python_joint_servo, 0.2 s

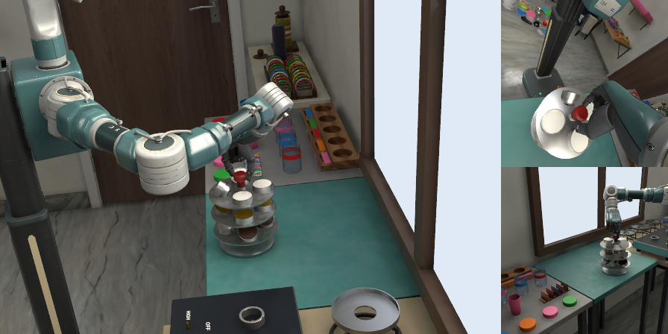R joints 80 69 -78 99 123 -95 -92, 419 -260 1001, 1 -1 -100, -56 83 -1, 22, tips 15 21 124, 15 70 125, 7 45 63, -10 43 56, -22 41 51. Torso joints 705. Base. Camera 22 -1631 1745, 26 85 -46, 94 -34 -9
arm.servo_j([1.389, 1.201, -1.360, 1.732, 2.146, -1.657, -1.602])
arm.gripper.move(0.022)
arm.move_thumb(0.015, 0.021, 0.124)
arm.move_index(0.015, 0.070, 0.125)
arm.move_middle(0.007, 0.045, 0.063)
arm.move_ring(-0.010, 0.043, 0.056)
arm.move_little(-0.022, 0.041, 0.051)
torso.move(0.705)
base.move(0.000, 0.000, 0.000)

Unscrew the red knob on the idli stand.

arm.servo_j([1.369, 1.365, -1.362, 1.867, 2.123, -1.337, -1.214])
arm.gripper.move(0.027)
arm.move_thumb(0.015, 0.017, 0.124)
arm.move_index(0.015, 0.075, 0.125)
arm.move_middle(0.007, 0.044, 0.069)
arm.move_ring(-0.010, 0.041, 0.062)
arm.move_little(-0.021, 0.040, 0.055)
